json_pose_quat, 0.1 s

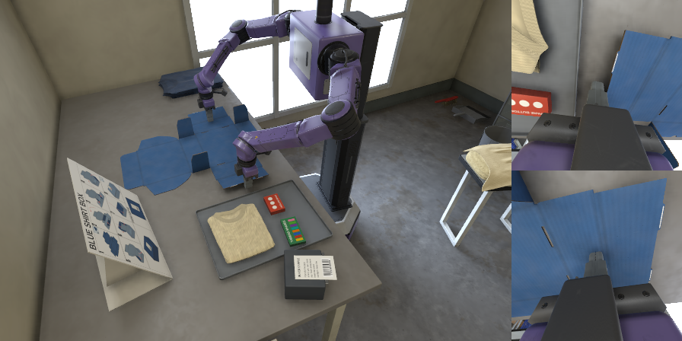R 527 -204 23, 0 0 -100, 15 -99 0, 0. L 447 319 26, 1 -8 -100, 14 -99 8, 0. Base. Camera 593 1207 894, -15 -73 -66, -97 24 -5
{"right": {"position": [0.527, -0.204, 0.023], "rotation": [0.000, 0.997, 0.073, 0.000], "gripper": 0.000}, "left": {"position": [0.447, 0.319, 0.026], "rotation": [0.042, 0.996, 0.073, 0.003], "gripper": 0.000}, "base": [0.000, 0.000, 0.000]}

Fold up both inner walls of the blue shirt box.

{"right": {"position": [0.526, -0.203, 0.010], "rotation": [0.000, 0.997, 0.073, 0.001], "gripper": 0.005}, "left": {"position": [0.448, 0.314, 0.015], "rotation": [0.019, 0.997, 0.073, 0.002]}}
